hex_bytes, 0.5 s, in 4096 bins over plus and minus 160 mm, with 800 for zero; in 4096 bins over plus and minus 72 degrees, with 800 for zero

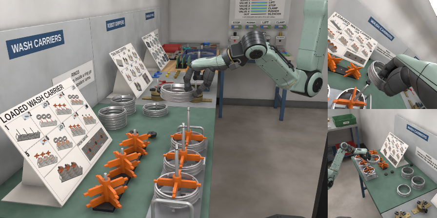R 99 314 1018, -30 94 17, -82 -35 46, 2, tips 19 48 148, 30 69 150, 8 68 151, -14 51 67. Base. Camera 543, -1 35 94, 100 2 0

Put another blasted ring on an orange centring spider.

9345857558038227ACFFF8008008008008008007FB7F47F980080C801800800800
